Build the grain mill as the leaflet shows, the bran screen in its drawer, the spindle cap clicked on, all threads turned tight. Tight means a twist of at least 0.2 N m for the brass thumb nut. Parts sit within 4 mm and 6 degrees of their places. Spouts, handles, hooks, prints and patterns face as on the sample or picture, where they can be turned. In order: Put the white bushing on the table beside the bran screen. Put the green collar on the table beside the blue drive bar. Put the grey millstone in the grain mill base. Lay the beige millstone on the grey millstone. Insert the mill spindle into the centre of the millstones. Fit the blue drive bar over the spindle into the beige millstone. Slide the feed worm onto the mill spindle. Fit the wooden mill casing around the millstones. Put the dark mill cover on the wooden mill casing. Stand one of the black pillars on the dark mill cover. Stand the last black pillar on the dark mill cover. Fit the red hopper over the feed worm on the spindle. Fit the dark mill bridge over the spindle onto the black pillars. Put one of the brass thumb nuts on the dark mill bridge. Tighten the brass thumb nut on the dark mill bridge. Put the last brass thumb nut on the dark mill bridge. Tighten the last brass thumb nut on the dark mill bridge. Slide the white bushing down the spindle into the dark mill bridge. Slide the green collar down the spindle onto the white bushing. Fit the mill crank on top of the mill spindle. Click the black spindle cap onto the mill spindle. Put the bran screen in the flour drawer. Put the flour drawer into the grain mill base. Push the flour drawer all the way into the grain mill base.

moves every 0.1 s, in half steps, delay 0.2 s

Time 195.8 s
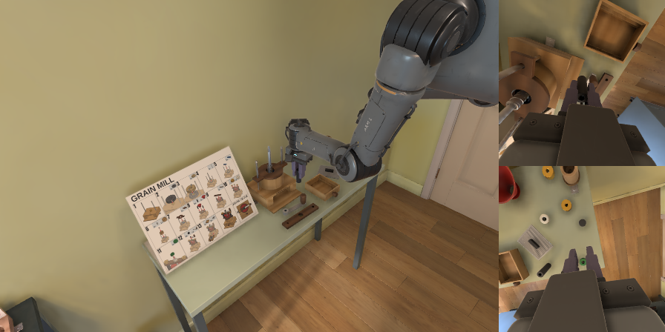C536 R613692556485597521580500559019e692618499 L532691496500600501580500440019e565620415

L433418501499468502500
L434420499499466502500
L427430500500466500500
L420444501500466500500
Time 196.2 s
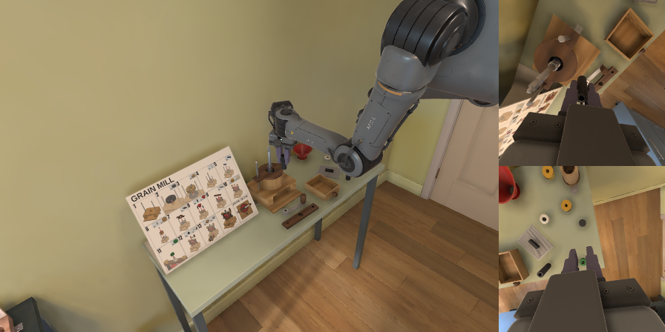C536 R613692556485597521580500559019e693618499 L517673496500600500592500461019e564619422

L416466500499470502500
L423490499499476502500
L449506500500484500500
L474514499500490500500
